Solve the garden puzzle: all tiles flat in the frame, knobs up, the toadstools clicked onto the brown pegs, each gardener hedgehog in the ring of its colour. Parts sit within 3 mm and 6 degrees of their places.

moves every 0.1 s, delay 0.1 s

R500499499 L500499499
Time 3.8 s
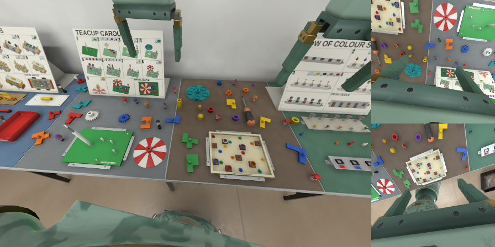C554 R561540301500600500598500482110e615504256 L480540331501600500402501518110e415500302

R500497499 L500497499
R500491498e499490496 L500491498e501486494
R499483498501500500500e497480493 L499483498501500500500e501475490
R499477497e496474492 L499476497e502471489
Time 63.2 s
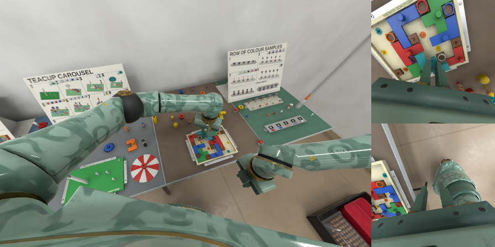C554 R553631276500600500534500406028e618546268 L524637333500600500404500529011e456567312

L500505500
L500505500
L500505499
L500505499
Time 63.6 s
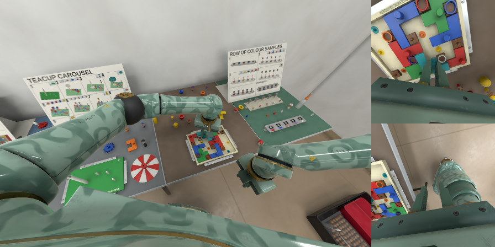C554 R553631276500600500534500406028e618546268 L524640333500600500404500528011e457568311

L500505499
L500503500
hold
hold
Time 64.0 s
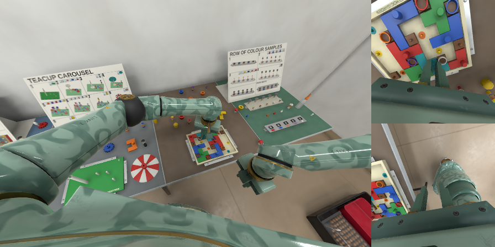C553 R553631276500600500534500406028e619546268 L524642333501600500404501528011e457569311

L499502500500500501510
L499502500500500501507
hold
L500500499
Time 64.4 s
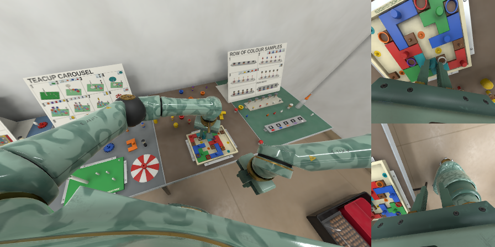C553 R553631276500600500534500406028e619546268 L524642333500600500404500528018e457569311

L500498499
L500490499
L500481500500500501510
L500476500
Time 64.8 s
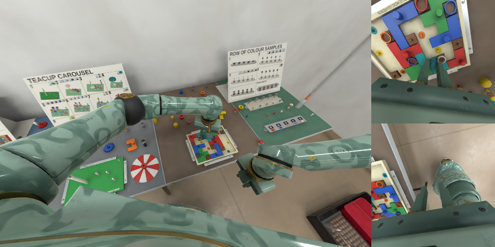C554 R553631276500600500534500406028e618546268 L524639333500600500404500528021e457568311

L500476500
L500480500500500500500
L500486500
L500493499
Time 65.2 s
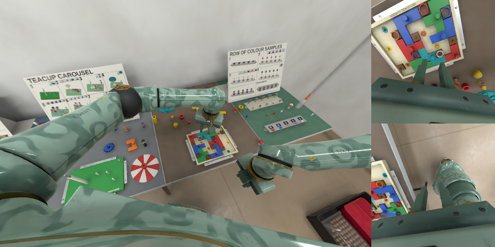C554 R553631276500600500534500406028e619546268 L524629333499600500404499528028e456562314

hold
hold
hold
B498503498
B494508494
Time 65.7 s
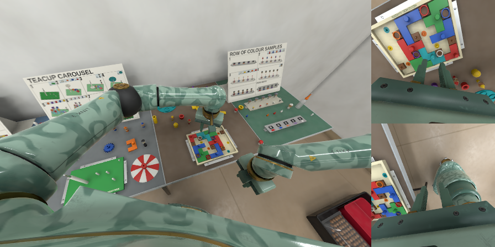C554 R553631276500600500534500406028e618546268 L524629333499600500404499528028e456562314

B488515488
B483523483
B478530479
R498499499500500500500 B474535475
